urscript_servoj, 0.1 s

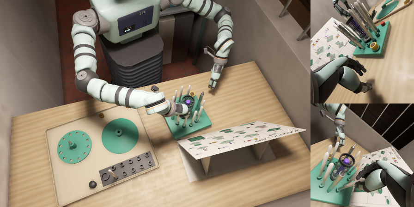R joints 92 43 -60 67 127 -79 2, 621 -59 188, -11 7 -99, 45 89 1, 3, tips 13 31 105, 20 46 105, 5 46 105. L joints 39 59 -22 114 88 -82 29, 509 221 64, 0 0 -100, -77 64 0, 30, tips 12 -18 105, 20 -61 106, 5 -61 105. Torso joints 190. Base. Camera 905 -325 1000, -41 22 -89, 49 87 -1
servoj([1.6071, 0.7529, -1.0426, 1.1683, 2.2229, -1.3771, 0.0271]) # right
rq_move(245) # right
set_thumb([0.013, 0.031, 0.105]) # right
set_index([0.020, 0.046, 0.105]) # right
set_middle([0.005, 0.046, 0.105]) # right
servoj([0.6740, 1.0266, -0.3826, 1.9940, 1.5375, -1.4326, 0.5006]) # left
rq_move(160) # left
set_thumb([0.012, -0.018, 0.105]) # left
set_index([0.020, -0.061, 0.106]) # left
set_middle([0.005, -0.061, 0.105]) # left
set_torso([0.190])
set_base([0.000, 0.000, 0.0000])

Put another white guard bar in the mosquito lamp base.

servoj([1.6025, 0.6301, -0.9303, 0.9173, 2.4568, -1.6729, -0.3950]) # right
rq_move(255) # right
set_thumb([0.013, 0.034, 0.104]) # right
set_index([0.020, 0.045, 0.105]) # right
set_middle([0.005, 0.044, 0.105]) # right
rq_move(159) # left
set_base([0.000, 0.000, -0.0002])
